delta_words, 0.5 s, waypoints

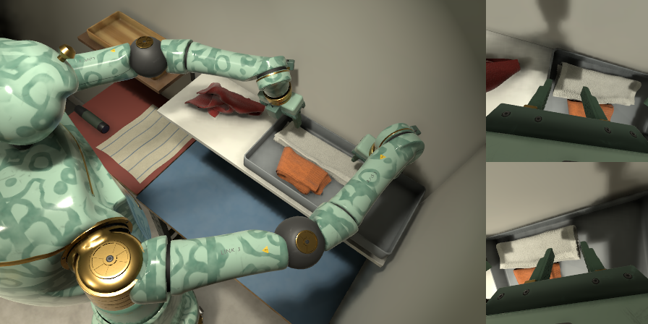R 357 764 487, 6 93 36, 78 18 -60, 51. L 164 764 633, 33 93 15, 77 -18 -61, 56. Base. Camera 1960, 4 84 54, 100 -5 0

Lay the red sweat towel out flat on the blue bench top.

R left 2 up 28 near 4 tipaway 0 open 11 L left 5 up 25 near 5 tipaway 0 open 6 B500500500
